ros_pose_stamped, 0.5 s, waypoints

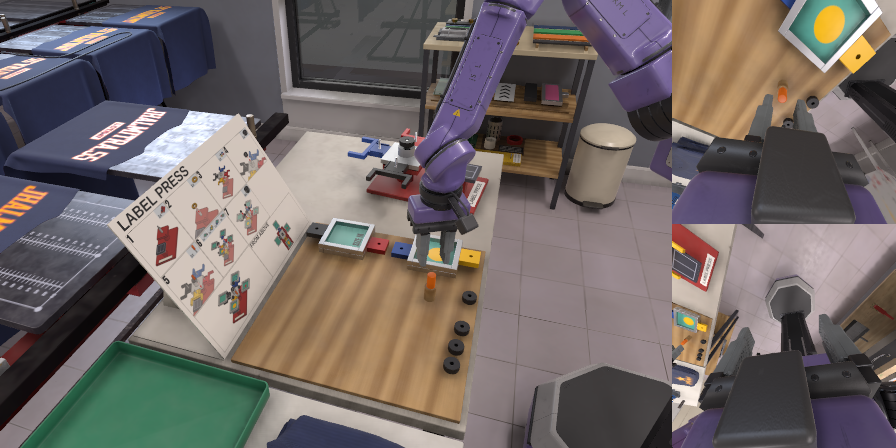R 358 12 390, 0 0 -100, 0 -100 0, 94. L 176 573 110, 1 0 -100, -23 -97 0, 32. Base. Camera -416 963 693, 76 -27 -59, -35 -93 -4
right_pose: {position: {x: 0.3578, y: 0.0118, z: 0.3897}, orientation: {x: -1.000, y: 0.000, z: 0.000, w: 0.001}}
right_gripper: {position: 0.0940}
left_pose: {position: {x: 0.1756, y: 0.5726, z: 0.1098}, orientation: {x: -0.993, y: 0.114, z: -0.003, w: 0.001}}
left_gripper: {position: 0.0318}
base: {forward: 0.0000, left: 0.0000, turn_left: 0.000}

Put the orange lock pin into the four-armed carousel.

right_pose: {position: {x: 0.3585, y: 0.0113, z: 0.3894}, orientation: {x: -1.000, y: 0.000, z: 0.001, w: 0.000}}
left_pose: {position: {x: 0.1673, y: 0.5751, z: 0.0608}, orientation: {x: -0.994, y: 0.105, z: -0.001, w: 0.002}}
base: {forward: -0.0002, left: 0.0000, turn_left: 0.000}
